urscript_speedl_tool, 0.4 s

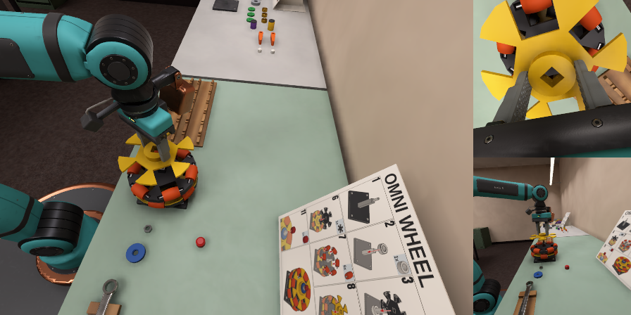R -160 421 337, 0 100 0, -79 0 61, 51. Camera 581, 4 80 60, 100 -5 0

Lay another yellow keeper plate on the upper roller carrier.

speedl(in_tool([0.004, -0.003, 0.016, 0.00, 0.00, -0.02]), a=5)
rq_move(160)
